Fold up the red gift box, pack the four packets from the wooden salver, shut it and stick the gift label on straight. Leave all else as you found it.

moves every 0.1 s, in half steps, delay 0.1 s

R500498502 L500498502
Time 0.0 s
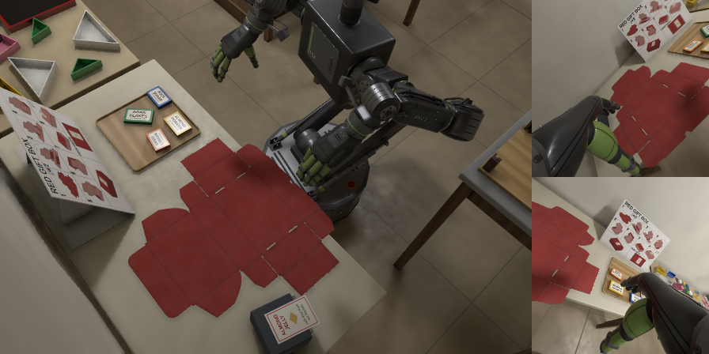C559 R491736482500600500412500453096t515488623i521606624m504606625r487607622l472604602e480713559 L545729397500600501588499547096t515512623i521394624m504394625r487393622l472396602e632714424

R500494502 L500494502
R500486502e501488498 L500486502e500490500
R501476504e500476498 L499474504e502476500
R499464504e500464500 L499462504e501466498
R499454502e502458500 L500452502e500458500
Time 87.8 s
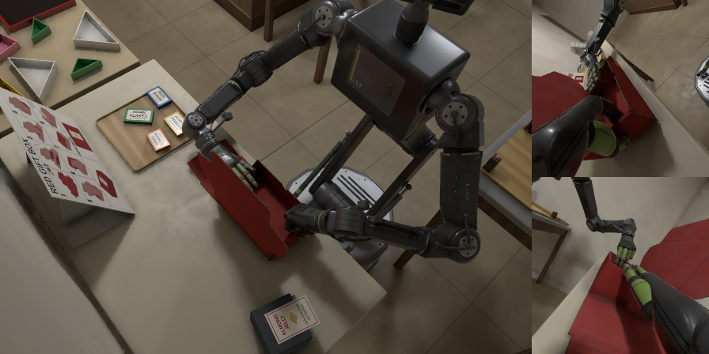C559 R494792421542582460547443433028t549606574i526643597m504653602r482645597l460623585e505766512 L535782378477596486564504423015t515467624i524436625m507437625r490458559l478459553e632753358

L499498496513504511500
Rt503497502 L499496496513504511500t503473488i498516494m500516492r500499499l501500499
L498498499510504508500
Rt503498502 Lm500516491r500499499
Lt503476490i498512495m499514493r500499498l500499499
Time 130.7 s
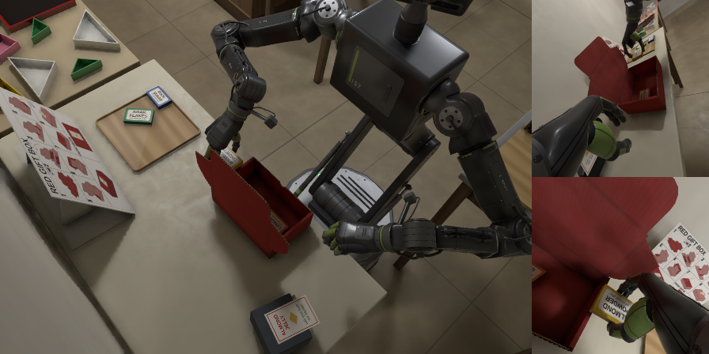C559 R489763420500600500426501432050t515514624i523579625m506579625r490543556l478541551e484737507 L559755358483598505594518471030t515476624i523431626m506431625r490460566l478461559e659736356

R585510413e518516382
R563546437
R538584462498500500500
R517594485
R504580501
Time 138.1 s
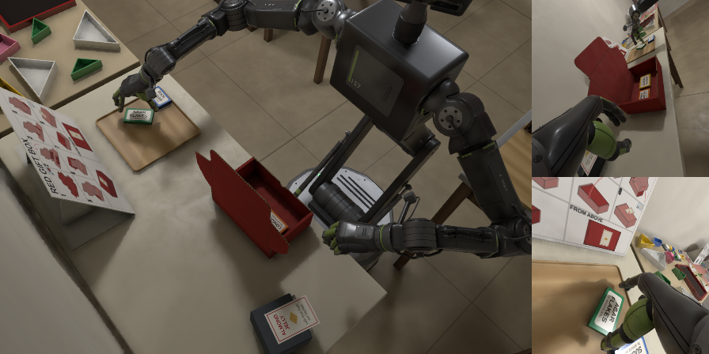C559 R411781481500600500400500503096t515491624i524600626m507603626r490540566l479539559e488731537 L559755358483598505594518471030t515476624i523431626m506431625r490460566l478461559e659737356

R502528501
R502526501e501506498
R502518500e500500498
R502508500
hold
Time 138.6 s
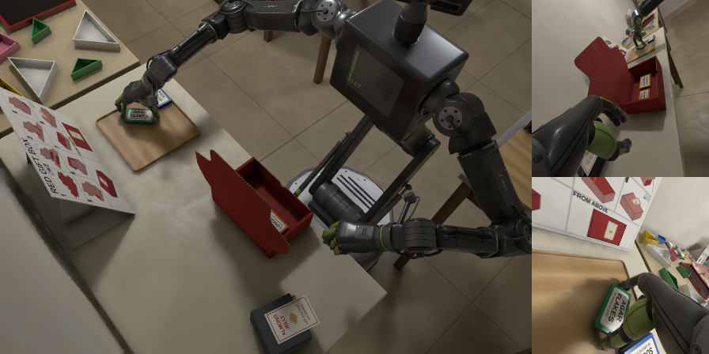C559 R411788481500600500400500503096t515491624i524601626m507604626r490540566l479539559e488732537 L559755358483598505594518471030t515476624i523431626m506431625r490460566l478461559e659737356

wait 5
R500496502
hold
hold
Rt500501501m500499500
Rt500508501i500492500m500489500
Rt500507501
Rt500505500i500493499m500496500
Rt500503502i500503500
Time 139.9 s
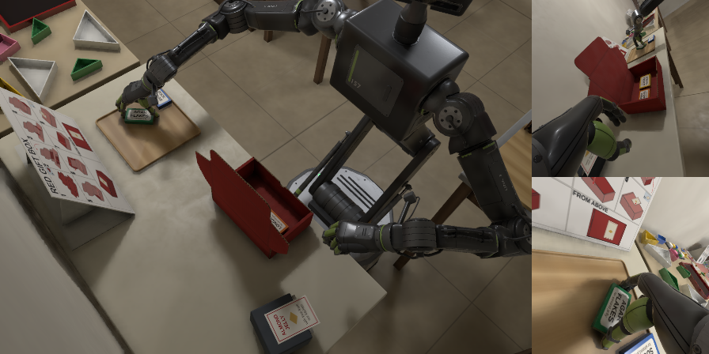C559 R411787481500600500400500503089t515492623i524596626m507596625r490540566l479539559e488732537 L559755358483598505594518471030t515476624i523431626m506431625r490460566l478461559e659737356

Rt500510503i500500501m500497500r500500498l500500499
R502498500t500516503i499495502m500492500r500500497l500500497
Rt500517503i499492502m500490500l501500497
Rr500500497
Rt501515502i500493501r500500497l501501498
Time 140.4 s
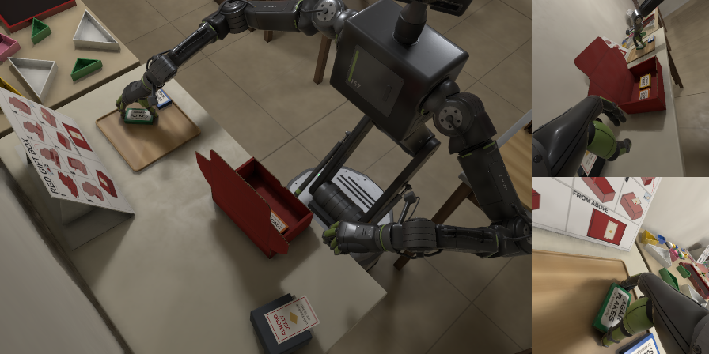C559 R411787481500600500400500503087t515496625i523597626m507597626r490540563l479539556e488732537 L559755358483598505594518471030t515476624i523431626m506431625r490460566l478461559e659737356

Rl500500498
Rr500500497l500500498
R502484501l500500498
R502464501t500514502r500500497l500501498
R507442496
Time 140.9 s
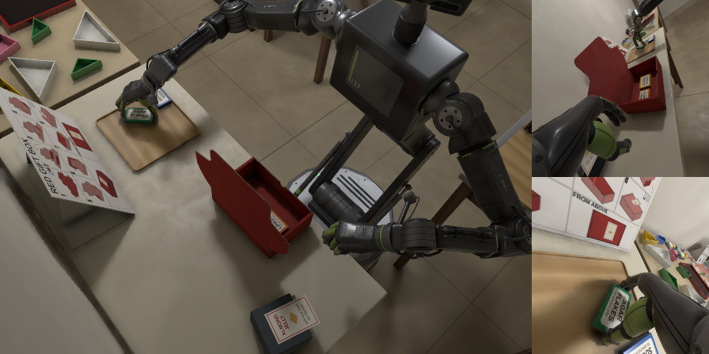C559 R411784481500600500400500503086t515496625i524597626m507597626r491540559l479540553e488731537 L559755358483598505594518471030t515476624i523431626m506431625r490460566l478461559e659737356

R520432489500498500500
R534430481500494500500r499501499l500501499
R547438472500490500500
R545450474500492500500
R536466479500494500500r500501499l500501499
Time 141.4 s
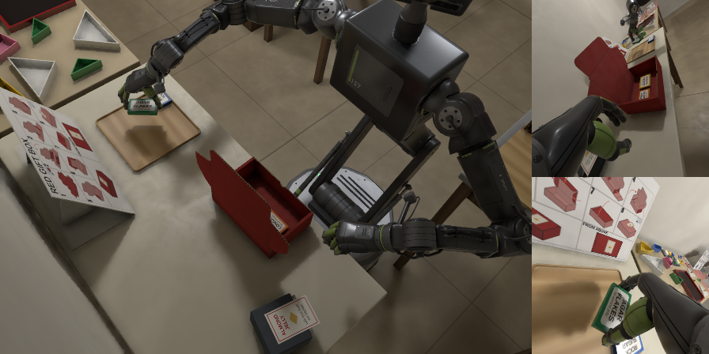C559 R420768475500600500400500498086t515496625i524597626m507597626r490541557l478541552e488726540 L559755358483598505594518471030t515476624i523431626m506431625r490460566l478461559e659737356

R522480488
R509490496500498498500
Rm499490500r500502499
hold
hold
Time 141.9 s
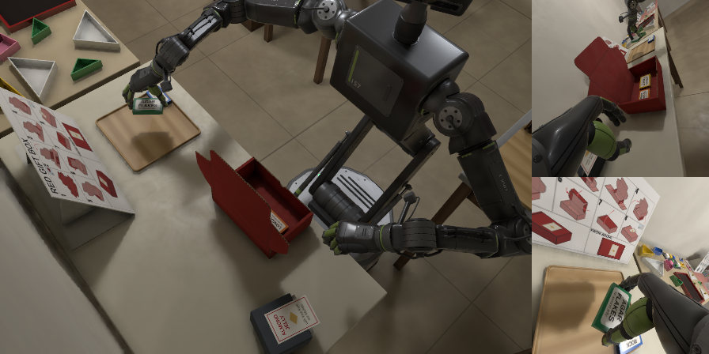C559 R423766474500600500400500496086t515496625i524597626m506596626r490543556l478542551e488726540 L559755358483598505594518471030t515476624i523431626m506431625r490460566l478461559e659737356

R520496491500496500500
R547496474500490500500
R575494454500484500500
R596492441500480500500e499502496
R609490433500476500500
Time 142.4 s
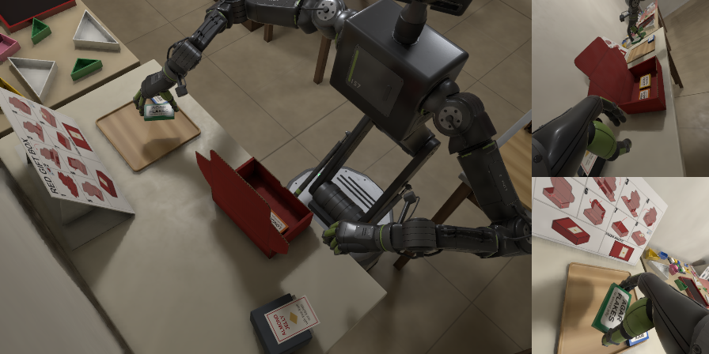C559 R438765465500600500401500485086t515496625i524597626m506596626r490543556l478542551e488726540 L559755358483598505594518471030t515476624i523431626m506431625r490460566l478461559e659737356

R613490432500476500500
R612492431500476498500
R611492431500476498500
R605494424500472500500
R596496414500464500500e484522430
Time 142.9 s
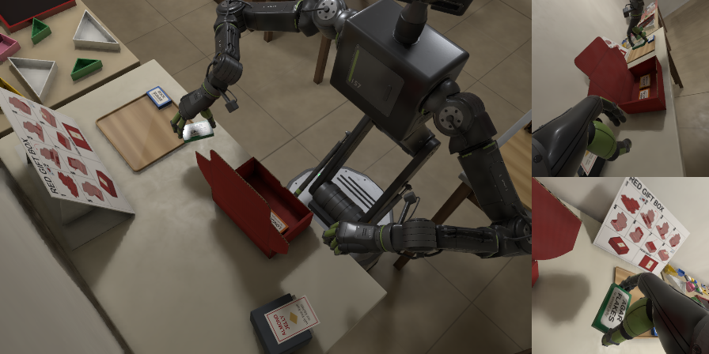C559 R467763445500600500408500462086t515496625i524597626m506596626r490543556l478542551e486732529 L559755358483598505594518471030t515476624i523431626m506431625r490460566l478461559e659736356

R588496406500458498500t499513502m500491500
R585496402500456498500
R584498400500464498500
R585498402498478500500
R586498406498490500500e513514381
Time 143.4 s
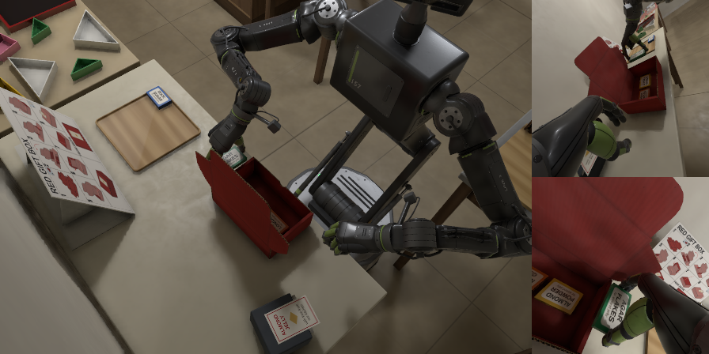C559 R491763418500600500425500434086t514495625i524596626m506596626r490543556l478542551e484738503 L559755358483598505594518471030t515476624i523431626m506431625r490460566l478461559e659737356

R588496408e523508379
R588498408e533506378
R588498408e544502380
R578520418e548510403
R563552437e546522437
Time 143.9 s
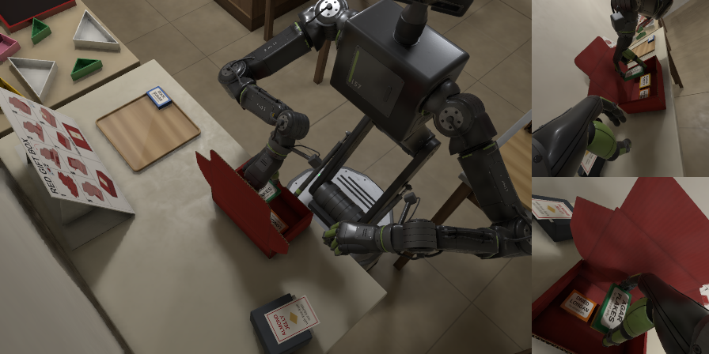C559 R514765392500600500426500433086t514495625i524596626m506596626r490543556l478542551e494740472 L559755358483598505594518471030t515476624i523431626m506431625r490460566l478461559e659737356

R538574464
R516578488
R500562502
R497540505
R499524504
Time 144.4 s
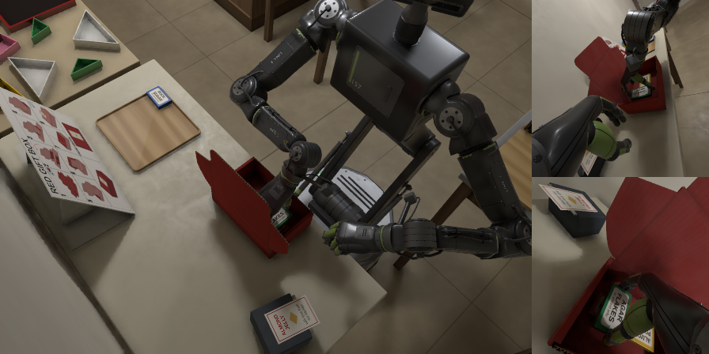C559 R519782387500600500426500433086t514495625i524596626m506596626r490543556l478542551e500748470 L559755358483598505594518471030t515476624i523431626m506431625r490460566l478461559e659737356

R500514502
R500506502
hold
hold
hold
hold
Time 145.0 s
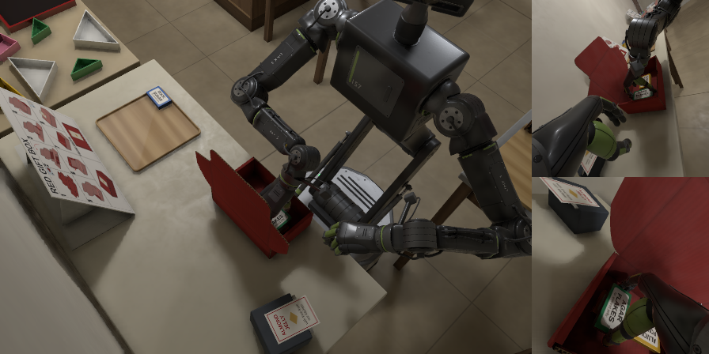C559 R519785387500600500426500433086t514495625i524596626m506596626r490543556l478542551e500749470 L559755358483598505594518471030t515476624i523431626m506431625r490460566l478461559e659737356

hold
R499498504
hold
R499498504
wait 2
R500500502
R500502502
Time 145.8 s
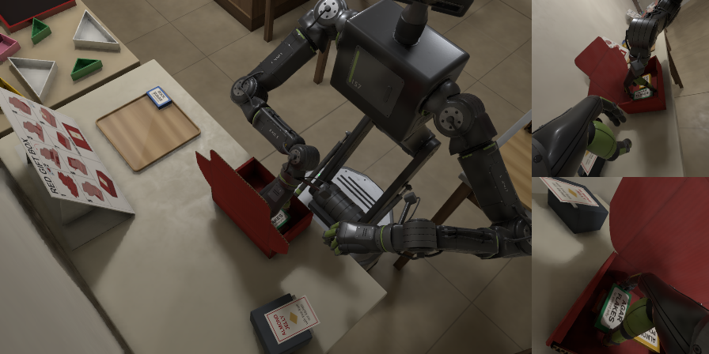C559 R519785387500600500426500433086t514495625i524596626m506596626r490543556l478542551e500749471 L559755358483598505594518471030t515476624i523431626m506431625r490460566l478461559e659737356

R500502502
hold
Rt501513502
hold
Rt501510502i500496501m500493500
Rt500503501i500499500m500498500
Rt500499500i500501500m500501500
Rt500498499i500503500m500503500
Rt500497499i500503500m500505500
Rt501496499i500505499m500510500r500498504l501498503
Rt501496499i500505499m500507500r500499503l500499503
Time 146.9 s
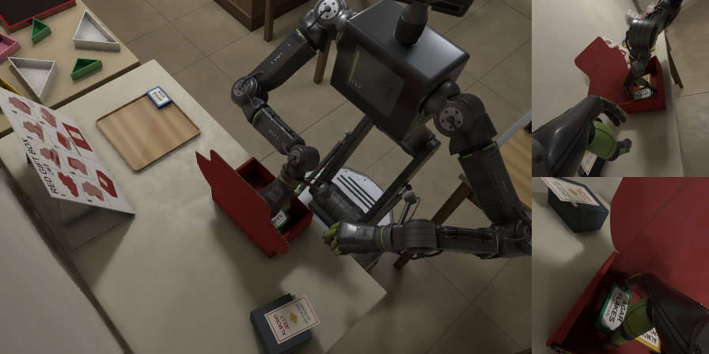C559 R519785387500600500426500433094t514492624i524601626m506601626r490543556l478542551e500749471 L559755358483598505594518471030t515476624i523431626m506431625r490460566l478461559e659737356

Rr500498507l501498505
Ri500503499r500500504l500499503
Rt500499500r500500504
Rr500500502l500500502
Rr500500502
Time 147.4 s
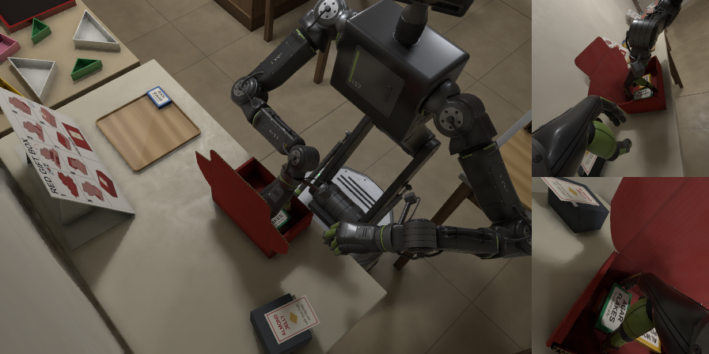C559 R519785387500600500426500433096t515488623i524605624m506606626r490541563l478540556e500749471 L559755358483598505594518471030t515476624i523431626m506431625r490460566l478461559e659737356

Rr500500502
Rr500500502l500500502
R501492504r500499501
R501466504r500499501
R499434502l501499501e488468484
R492404508e479452483
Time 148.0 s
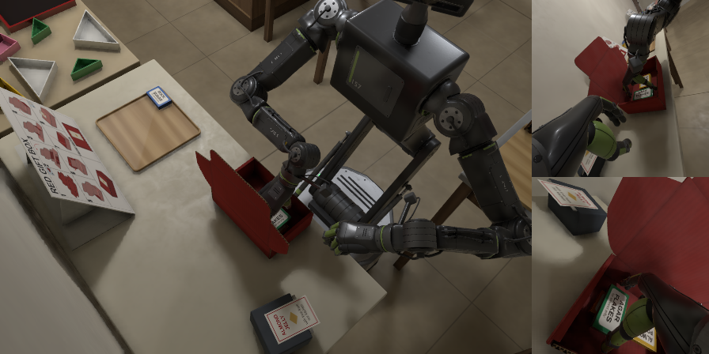C559 R519778387500600500426500433096t515488623i524606624m506606626r490540566l478539559e499746470 L559755358483598505594518471030t515476624i523431626m506431625r490460566l478461559e659737356

R481396523e462432497
R452426555e448446540
R426468583e447476585
R415492596e454494611
R413498596e462492619
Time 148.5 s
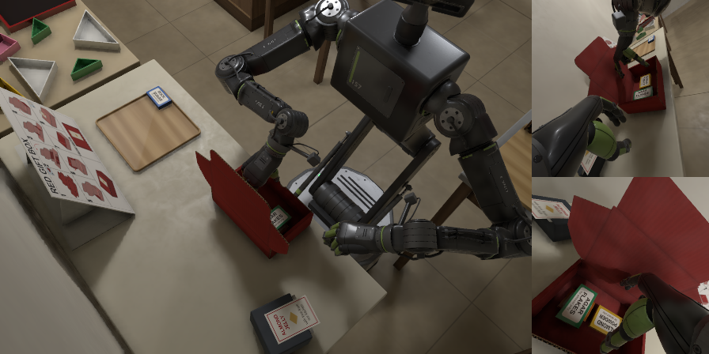C559 R504763403500600499426500433096t515488623i524606624m506606626r490540566l479539560e487736485 L559755358483598505594518471030t515476624i523431626m506431625r490460566l478461559e659737356

R415500596
R415498596
R417500597
R420500600502502500500
R423500602502506500500
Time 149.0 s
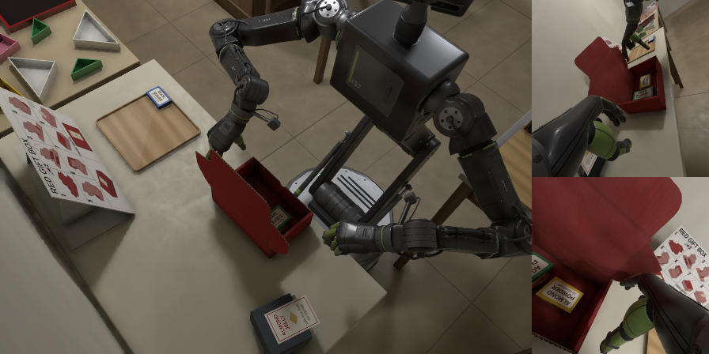C559 R481763429500600500426500433096t515488623i524606624m506606626r490540566l479539560e483732519 L559755358483598505594518471030t515476624i523431626m506431625r490460566l478461559e659737356

R423498602500506500500
R423500602500504500500
R422504600
R422506600500502500500
R420506600
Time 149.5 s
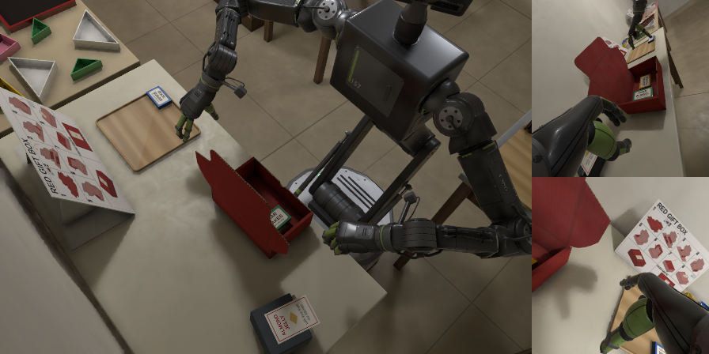C559 R460764457500600500423500436096t515488623i524606624m506606626r490540566l479539560e491721548 L559755358483598505594518471030t515476624i523431626m506431625r490460566l478461559e659737356

R420506600500502500500
R420506599500504500500
R422506598
R422508600
R424506600500502502500
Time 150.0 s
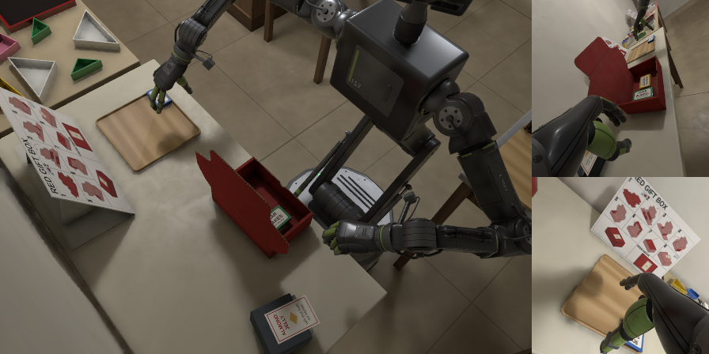C559 R438766484501600500422500437096t515488623i524606624m506606626r490540566l479539560e500710561 L559755358483598505594518471030t515476624i523431626m506431625r490460566l478461559e659737356

R427506595
R441504577
R461502551500502500500
R480500526
hold
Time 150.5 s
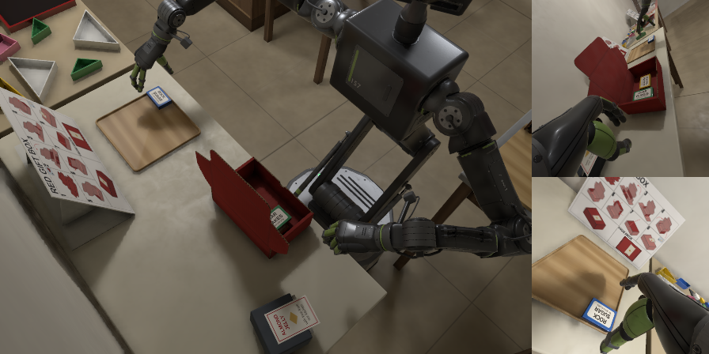C559 R423768502500600499421500438096t515488623i524606624m506606626r490540566l479539560e501709563 L558755358483598505594518471030t515476624i523431626m506431625r490460566l478461559e659737356

hold
hold
hold
hold
R504496499
hold
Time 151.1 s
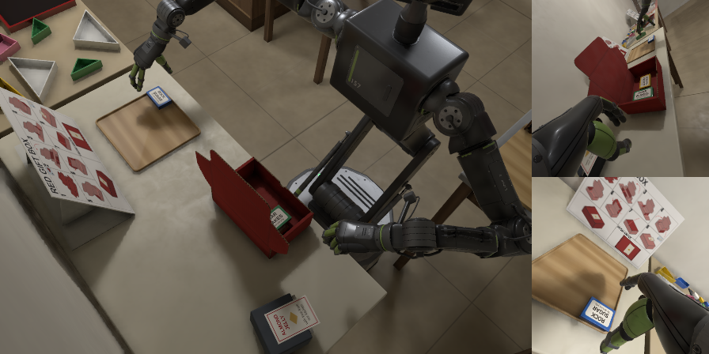C559 R424768501500600500421500438096t515488623i524606624m506606626r490540566l479539560e501709563 L559755358483598505594518471030t515476624i523431626m506431625r490460566l478461559e659737356

R504498499
hold
R502498500
R502498500t500505501i500495501m500494499
R502502500t500512501i500488501m500488499
R504510499i500487501m500489500
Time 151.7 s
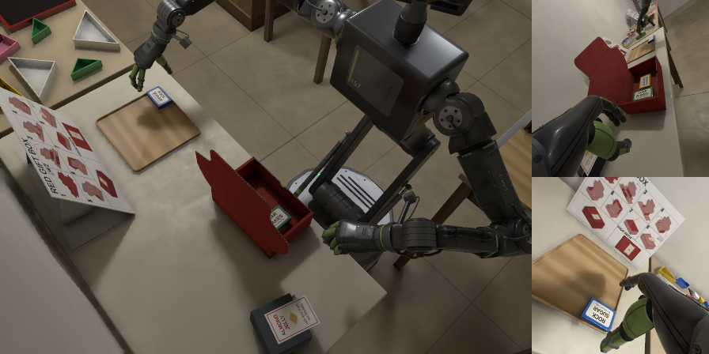C559 R424768501500600500421500438092t515493624i524599626m506600625r490540566l479539560e501709562 L559755358483598505594518471030t515476624i523431626m506431625r490460566l478461559e659737356

R504516501t500513500i500489500m500487500
R504518501t500505500i500498500m500497500
R502520501t500507501i500498500m500496500r500500499l500500499
R502520501t500505500i500496500m500495500r499500500l500501500
R502520500i500497500m500495500
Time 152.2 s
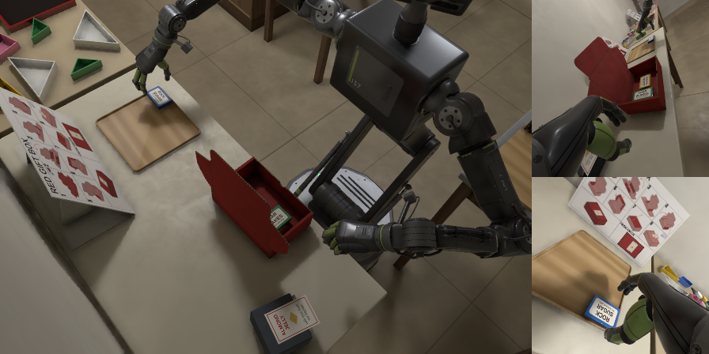C559 R424774501500600500421500438068t515507625i524589626m506589625r490540566l479539559e501710562 L559755358483598505594518471030t515476624i523431626m506431625r490460566l478461559e659737356

R502520500i500496500m500496500
R504520501t500502500i500499500m500498500
R504520501t500509500i500495500m500495500r501500498l500500498
R502520501t500503500i500499500m500499500r501500500l500499500
R502520500t500498500i500499500
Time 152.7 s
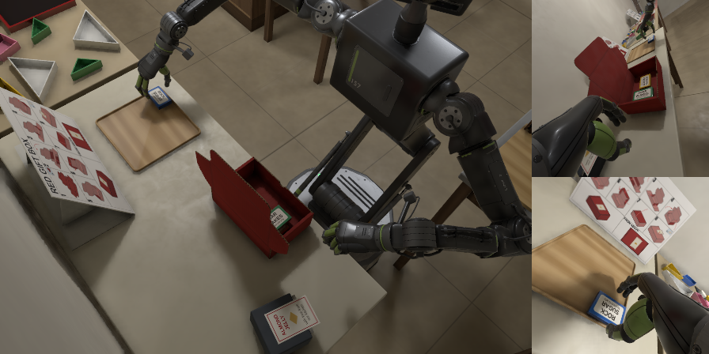C559 R424780501500600500421500439055t515514624i524584626m506583625r490540565l478539559e500712561 L559755358483598505594518471030t515476624i523431626m506431625r490460566l478461559e659737356

R502520500r500500501
R502520500
R502516501
R500510500
R492502492
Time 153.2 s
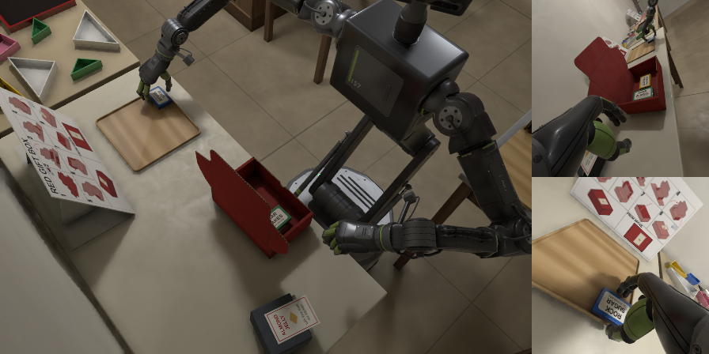C559 R424785501500600500421500439060t515509624i524585626m506584625r490540566l478539560e499714560 L559755358483598505594518471030t515476624i523431626m506431625r490460566l478461559e659737356

R481498482
R476498477
R476500479
R486506487
R497508497e494500493
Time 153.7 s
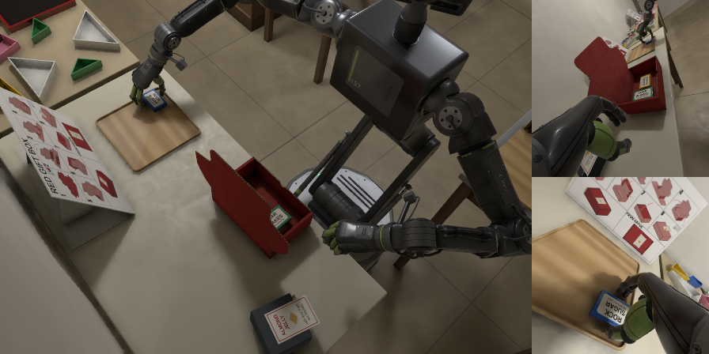C559 R418786496500600500421500438061t515509624i524585626m506584625r490540566l478539560e496720555 L558755358483598505594518471030t515476624i523431626m506431625r490460566l478461559e659737356

R502506501
hold
hold
hold
Rt500506500i500495500m500494500
Rt500502500i500500499m500499500
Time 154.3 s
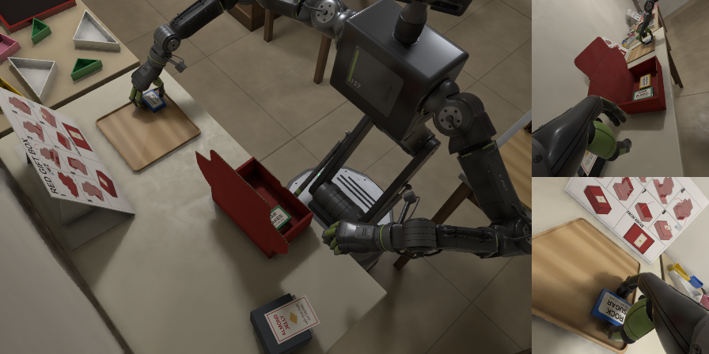C559 R418788497500600500421500439059t515510624i524584626m506583625r490540566l478539560e496719555 L559755358483598505594518471030t515476624i523431626m506431625r490460566l478461559e659737356

Rt500508500i500497500m500497500r500500499l501501499
Rt501514499i500494500m500494499r500500497l501500497
Rt501518498i499491500m500491499l501500497
Rt501516497i499491499m500491498r500500497l501500497
Rt500515497i499490499m500489498r500500497l501500497
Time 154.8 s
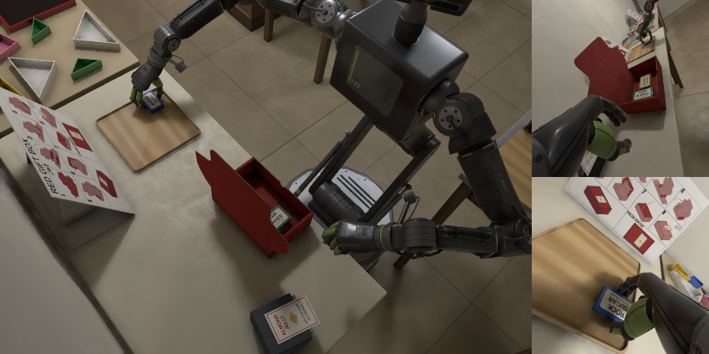C559 R418788496500600500421500439046t516519624i523579626m506579625r490540563l479539557e496719555 L559755358483598505594518471030t515476624i523431626m506431625r490460566l478461559e659737356

Rt500515497r500500497
Rr500500497l500500498
Rt501516497i500492499r500500497l500500498
hold
R502494501r500501498l500501498
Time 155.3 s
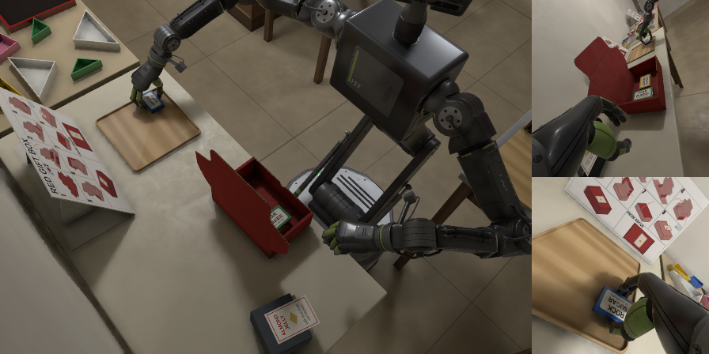C559 R418788497500600500421500439045t515518624i524578625m506578625r491540559l479539553e496719555 L559755358483598505594518471030t515476624i523431626m506431625r490460566l478461559e659737356

R502476500
R501454498
R512434489t500517497r499501499l500501499
R523426478
R535430466500498500500
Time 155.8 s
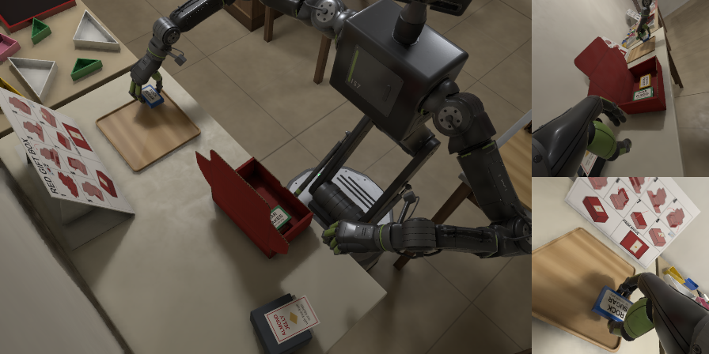C559 R421775494500600500421500439045t515518624i524578625m507578625r490541557l479541551e497715557 L558755358483598505594518471030t515476624i523431626m506431625r490460566l478461559e659737356

R543442458t501517497r500501499l500501499
R538458464
R527472475
R513484486
hold
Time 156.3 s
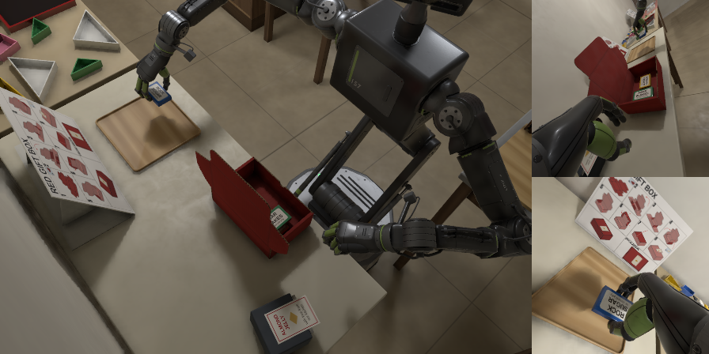C559 R429766486500600500422500438045t515518624i524578625m507578625r490542556l478542550e497713558 L559755358483598505594518471030t515476624i523431626m506431625r490460566l478461559e659737356

hold
hold
R525496477
R550494452500498500500
R572492432
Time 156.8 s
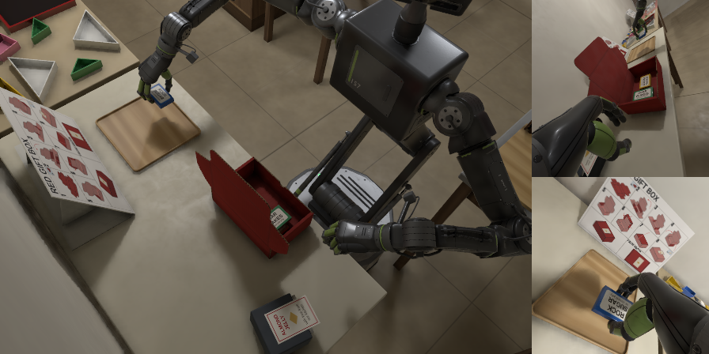C559 R433766481501600500422500437045t515518624i524578625m507578625r490542556l478542550e497713558 L558755358483598505594518471030t515476624i523431626m506431625r490460566l478461559e659737356

R583490419500498500500
R589490412
R589492412500498500500
R589492412
R589492412500496500500e467534436
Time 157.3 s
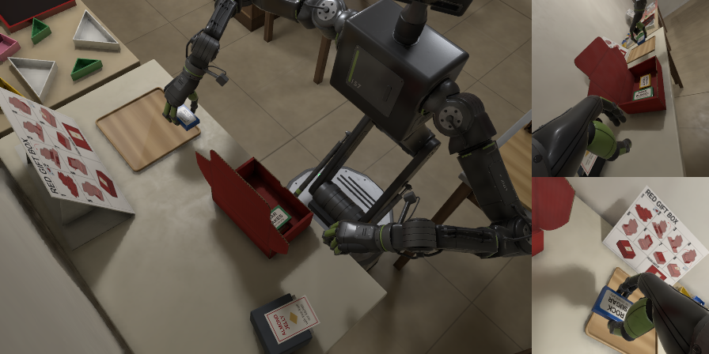C559 R457764458500600500423500436045t515518624i524578625m507578625r490542556l478542550e491721548 L559755358483598505594518471030t515476624i523431626m506431625r490460566l478461559e659737356

R589492410
R586492408500496500500
R582496407
R579496406500496500500
R579498404500496500500
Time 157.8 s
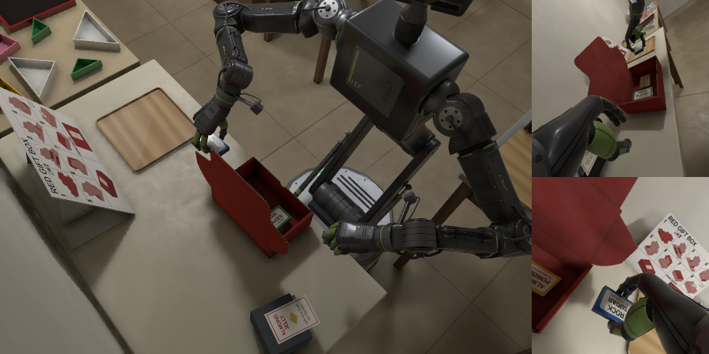C559 R479763432500600500425500434045t515518624i524578625m507578625r490542556l478542550e483731522 L559755358483598505594518471030t515476624i523431626m506431625r490460566l478461559e659737356

R579498404500496500500e494522378
R582498409e505516379
R579504414e514516385
R567536430
R548568453498500500500
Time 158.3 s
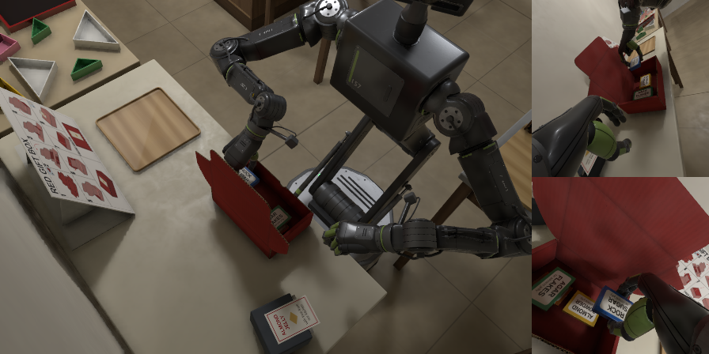C559 R500767407500600501426501433045t515518624i524578625m507578625r490542556l478542550e486738491 L559756358483598505594518471030t515476624i523431626m506431625r490460566l478461559e659736356

R526580479
R508572498
R501552504
R499532504
R500518502
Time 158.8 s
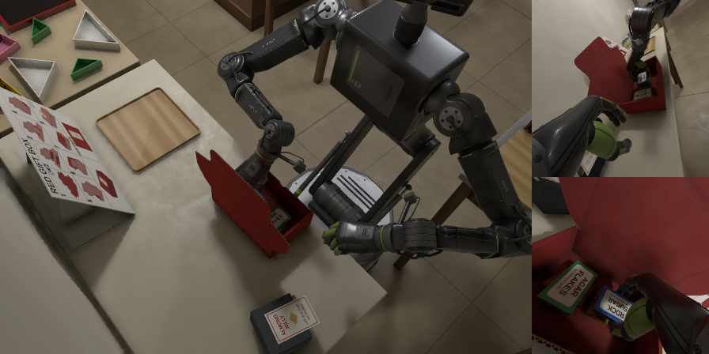C559 R503783404500600500426500433045t515518624i524578625m507578625r490542556l478542550e490746491 L559755358483598505594518471030t515476624i523431626m506431625r490460566l478461559e659737356

R500510502
R500504502
hold
hold
R500498502
hold
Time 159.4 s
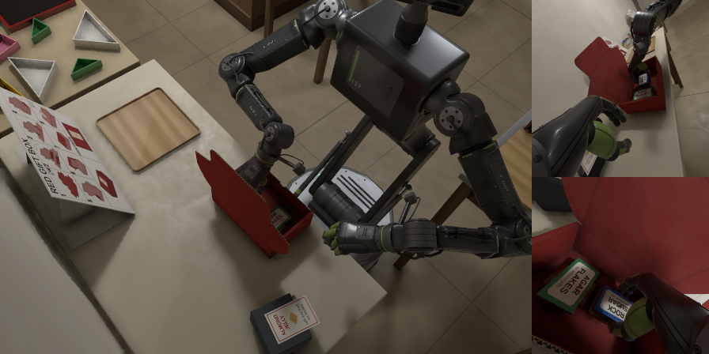C559 R503785404500600500426500433045t515518624i524578625m507578625r490542556l478542550e490747491 L559755358483598505594518471030t515476624i523431626m506431625r490460566l478461559e659737356

Rt502517497r500501500
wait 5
Rt501512498i499495499m499493499
Rt500503500i500498500m500498500
R499502504t500499500i500501500m500501500
Rt500497500i500503500m500503500
Rt500494500i500506500m500505500
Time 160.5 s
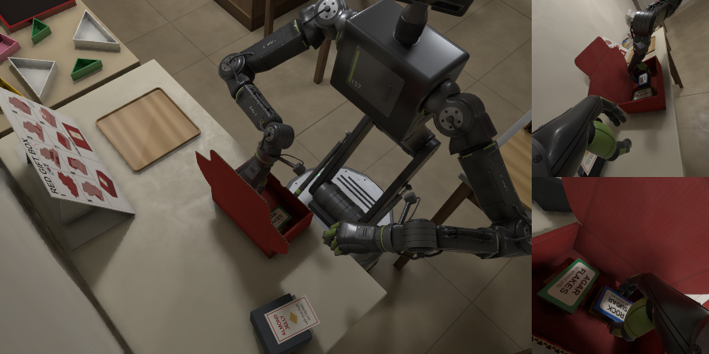C559 R503785404500600500426500433048t515516625i524579625m506579625r490543556l478542550e490747491 L559755358483598505594518471030t515476624i523431626m506431625r490460566l478461559e659737356

Rt500493500i500506500m500506500r500498504l500499501
Rt500495500i500503500m500503500r500499504l500498505
Rr500498507l500498504
Rm500499500l501499506
Rr500499505
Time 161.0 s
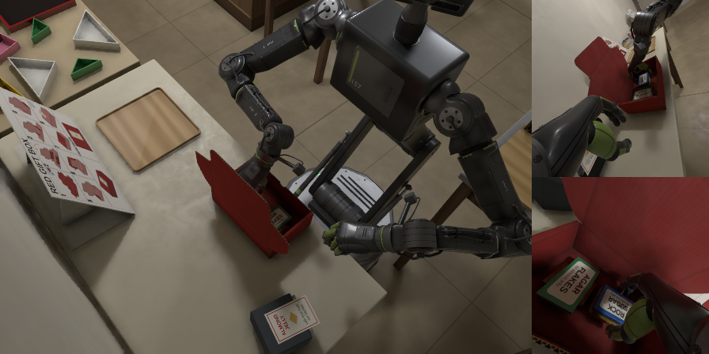C559 R503785404500600500426500433060t515510625i524584625m506585625r490541562l478540555e490747491 L559755358483598505594518471030t515476624i523431626m506431625r490460566l478461559e659737356

R500490502r500500502l501500504
R500462502r500500502l500500502
R499430504500498500500
R494402510498492500500
R489394521496482501500
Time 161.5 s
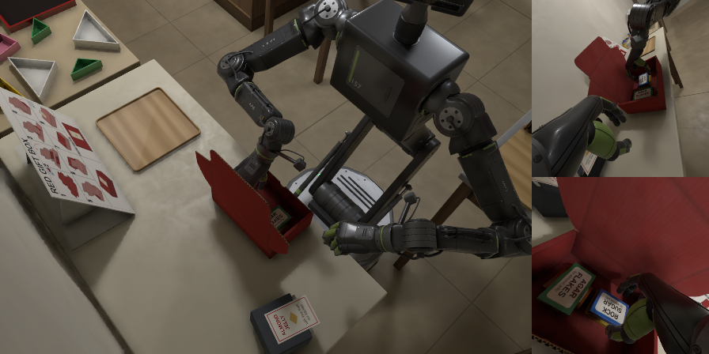C559 R503775405500600500427500432060t515509624i524584625m506584625r490540566l479539559e488742490 L559755358483598505594518471030t515476624i523431626m506431625r490460566l478461559e659737356

R477420539493466504500e468454562
R466456554491452504500
R464476561489446505500
R464484561489446505500
R464486561488444503500
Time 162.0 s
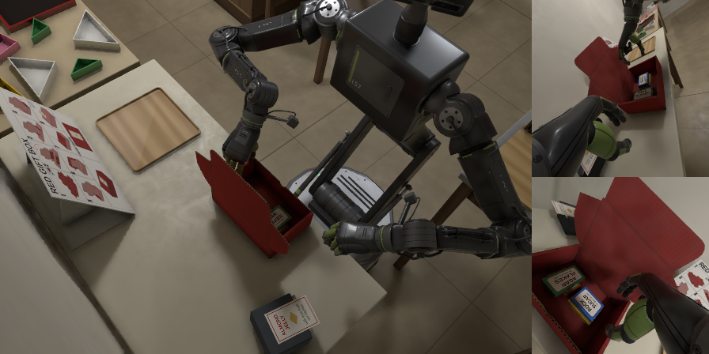C559 R495759416497600491459491409060t515509624i524584625m506584625r490540566l479539559e483732516 L559755358483598505594518471030t515476624i523431626m506431625r490460566l478461559e659737356

R465486556488446503500
R472488544490460502500
R481490530494474501500
R491496515498486500500
R497498505
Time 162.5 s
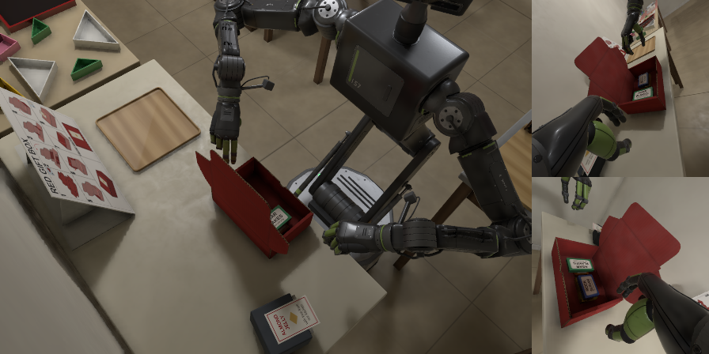C559 R488756427499599483495483402060t515509624i524584625m506584625r490540566l479539559e485726534 L559755358483598505594518471030t515476624i523431626m506431625r490460566l478461559e659737356

R500498502500500500500
hold
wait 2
R501500504
hold
hold
